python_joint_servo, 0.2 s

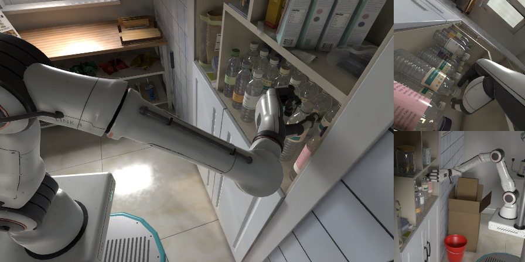R joints 6 20 104 -52 -77 -14, 779 157 220, 95 31 -4, -31 95 1, 24, tips 22 34 177, 22 98 178, 9 62 105, -14 57 94, -30 55 84. Torso joints 479. Base. Camera 440 -268 613, 7 68 -73, 100 -10 1
arm.servo_j([0.098, 0.351, 1.820, -0.914, -1.345, -0.244])
arm.gripper.move(0.024)
arm.move_thumb(0.022, 0.034, 0.177)
arm.move_index(0.022, 0.098, 0.178)
arm.move_middle(0.009, 0.062, 0.105)
arm.move_ring(-0.014, 0.057, 0.094)
arm.move_little(-0.030, 0.055, 0.084)
torso.move(0.479)
base.move(0.000, 0.000, 0.000)

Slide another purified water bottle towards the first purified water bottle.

arm.servo_j([0.092, 0.362, 1.806, -0.912, -1.339, -0.246])
arm.gripper.move(0.019)
arm.move_thumb(0.022, 0.038, 0.177)
arm.move_index(0.022, 0.093, 0.178)
